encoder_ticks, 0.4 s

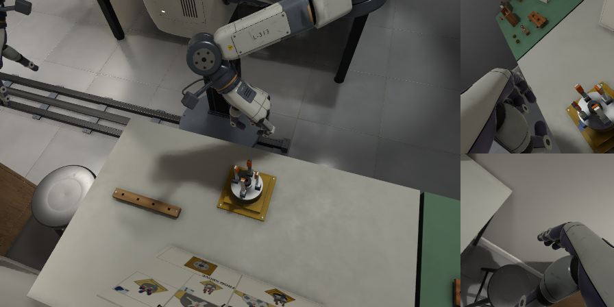R joints 97 58 -70 112 -106 90 -129, 541 -254 290, 0 0 -100, 100 0 0, 96, tips 15 -12 123, 21 106 124, 4 106 125, -13 107 122, -28 104 102. L joints 132 50 -127 119 86 -106 141, 465 328 212, 3 4 -100, -13 -99 -5, 17, tips 17 -24 106, 17 -70 108, 7 -43 73, -9 -39 63, -22 -39 59. Torso joints 627. Camera 850 448 834, -44 -21 -87, -32 94 -7
3150,2713,1256,3326,840,3077,580,96,15,-12,123,21,106,124,4,106,125,-13,107,122,-28,104,102,3548,2615,605,3405,3023,841,3653,17,17,-24,106,17,-70,108,7,-43,73,-9,-39,63,-22,-39,59,627

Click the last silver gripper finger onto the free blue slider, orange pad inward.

3150,2713,1256,3326,839,3078,580,96,15,-12,123,21,106,124,4,106,125,-13,107,122,-28,104,102,3574,2631,622,3454,3057,808,3677,17,17,-24,107,16,-70,107,7,-43,74,-10,-39,65,-21,-39,59,627
